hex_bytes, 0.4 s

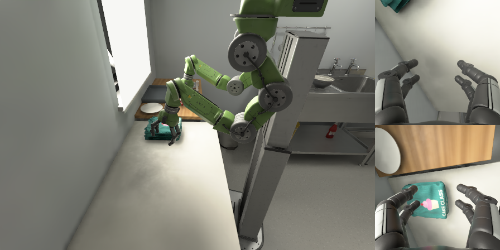R -27 510 1150, -22 98 4, 96 22 -16, 78, tips 18 -47 146, 18 47 147, -18 47 146, -18 -47 147. L -109 509 705, -26 96 4, 86 25 -43, 78, tips 19 47 147, 18 -47 147, -18 -47 147, -18 47 147. Base. Camera 711, 0 53 85, 100 -1 0

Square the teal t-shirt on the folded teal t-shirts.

8128527EE7F97F980760280080080080080080080080080080080080079C86E7EE7FC806829601800800800800800800800800800800800800800800800
